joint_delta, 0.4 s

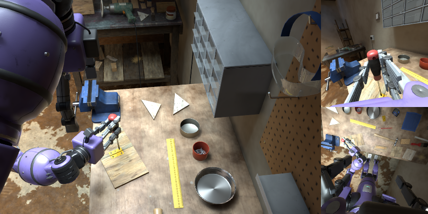R joints 129 47 -66 80 -56 115 -107, 413 4 623, 0 0 -100, 0 -100 0, 128. L joints 5 14 -23 125 -67 -91 -113, 431 315 181, 56 81 -17, 83 -56 6, 31. Torso joints 551. Camera 526 -418 1042, 8 68 -73, 99 -11 0

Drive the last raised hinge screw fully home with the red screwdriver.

R504498500498500501501500 L346723544624736764542470
